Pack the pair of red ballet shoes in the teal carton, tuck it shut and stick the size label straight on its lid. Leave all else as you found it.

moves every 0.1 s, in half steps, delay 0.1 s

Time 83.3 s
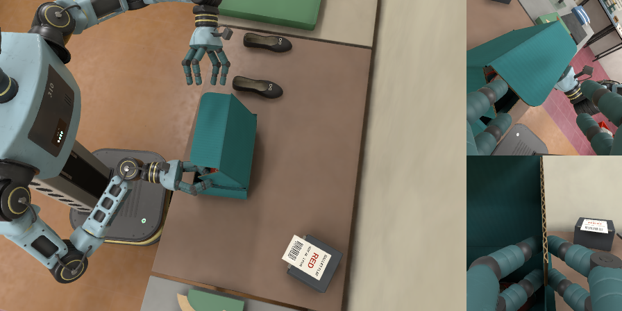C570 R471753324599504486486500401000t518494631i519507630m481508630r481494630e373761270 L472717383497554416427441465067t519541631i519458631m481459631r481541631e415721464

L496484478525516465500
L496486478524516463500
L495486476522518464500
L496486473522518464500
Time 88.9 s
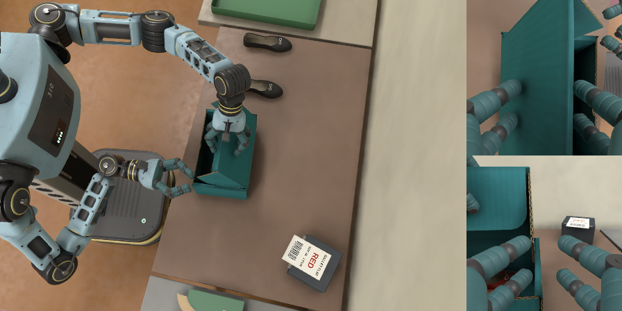C570 R456750321597505477477498403024t518480631i519520631m481520631r481480631e364761268 L484741346491593463401496513047t519534631i519471630m481466631r481536631e438710419

R512484438480508514500 L473522504496500473500t500502500i500495500m500499500r500501500
R522482442472502521500 L467532505496500466500t500502500i500495500m500498500r500501500
R529482450468496525500e527474460 L461540506495500462500m500498500
R534482456467492528500e537470462 L461546506495500462500t500501500i500497500m500498500
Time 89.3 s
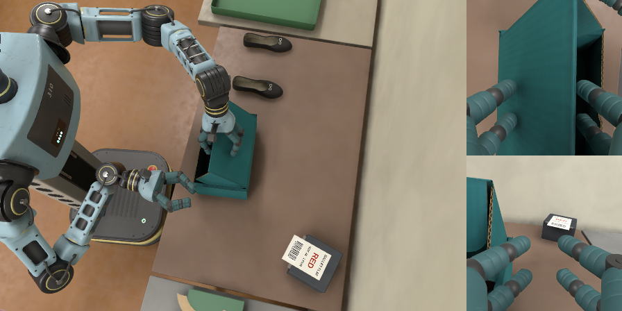C570 R459747310596512474477481405024t518480631i519520631m481520631r481480631e366757262 L480746346510592462402516513055t519537631i519466631m481464631r481540631e436717430

R538486461468492530500 L465548506495500467500
R537488466471492526500 L473544504495500476500t500497500i500504500m500507500r500493500
R533492472474494524500 L479538504497500486500t500495500i500506500m500511500r500491500
R524494481482494518500 L487528502498500492500
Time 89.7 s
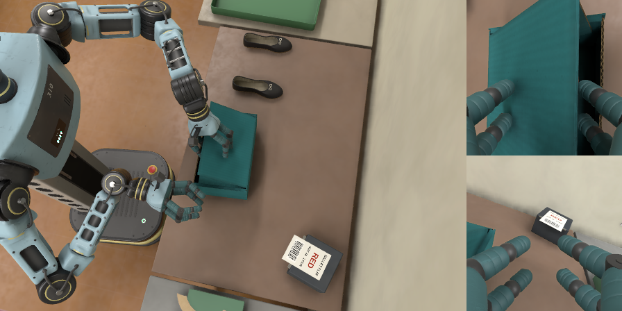C570 R466746304594523475486459410024t518480631i519520631m481520631r481480631e372753257 L475753347526587459407534512053t519537631i519467631m481460631r481539631e432722438

R516496487487496511500 L494518501m500510500
R508498494494498505500 L496512502r500495499
Lr500496499
R500498500 Lt500498499i500499500m500509500r500498499
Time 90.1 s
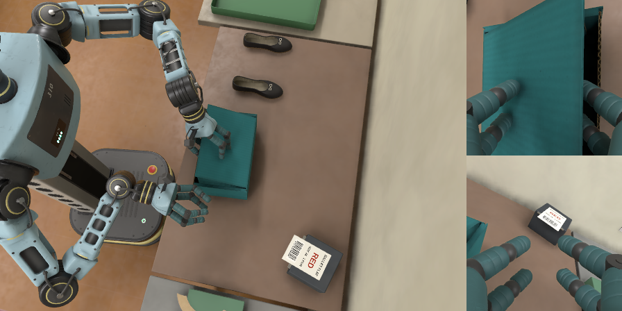C570 R469745302593527476490454412024t518480631i519520631m481520631r481480631e374751256 L474755347529587459408537512049t519535631i519470631m481460631r481537631e431723439

Lt500500499i500497500m500507500r500500499
Li500496500m500505500r500501500
Lt500501500i500496500r500501500
Li500496500m500504500
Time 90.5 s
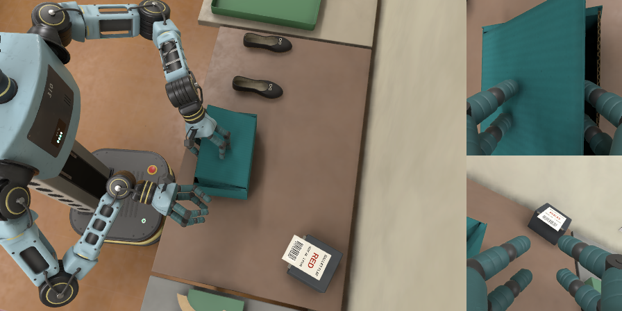C570 R468745302593527476490454412024t518480631i519520631m481520631r481480631e374751256 L474755347529587459408536512054t519538631i519467631m481460630r481539631e431724439

Lt500497500i500501500m500508500r500496500
R499500503 Lt500494500i500505500m500512500r500492500
hold
hold
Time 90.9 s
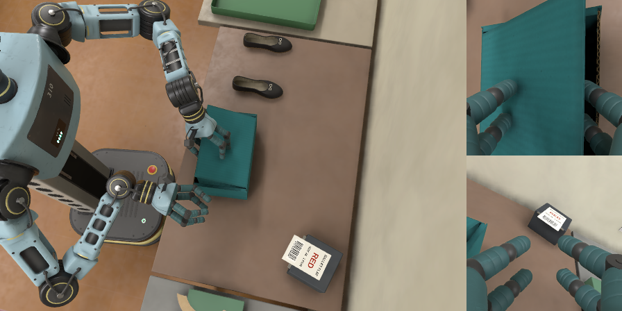C570 R468745302593527476490454412024t518480631i519520631m481520631r481480631e374751256 L474755347528587459408536512051t519536631i519469631m481461630r481538631e431724439

Lm500510500r500495499
hold
Lt500499500i500498500m500508501r500499500
Lm500506501
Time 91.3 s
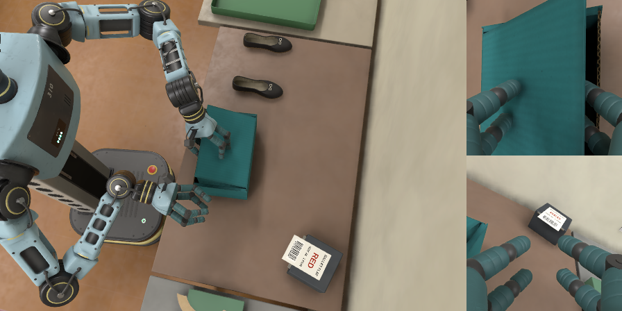C570 R469745302593527476490454412024t518480631i519520631m481520631r481480631e374751256 L474755347529587459408536512049t519536631i519471631m481461630r481537631e431724439

R504498498496500502500 L500500500501500511500i500499500m500503500e505492493
R509498496494498505500 L500498500502500521500t500499500i500501500m500500499r500499500
R520498490487496511500 L500496500504500530500t500502500i500498500m500498500r500502500
R529500486481494516500 L498494501504500534500t500504500i500496500m500497500r500504500
